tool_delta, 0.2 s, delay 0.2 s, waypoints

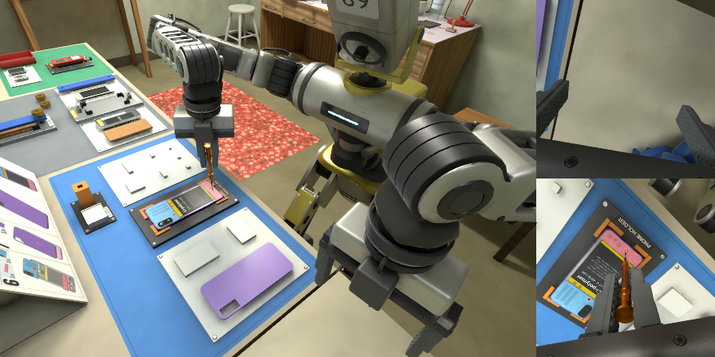R -109 418 523, 0 100 0, 100 0 8, 13. L 126 346 171, 0 100 0, 73 0 -68, 110. Base. Camera 523, 3 66 75, 100 -4 0

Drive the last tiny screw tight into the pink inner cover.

R500502504500500499487 L499500501 B500500500
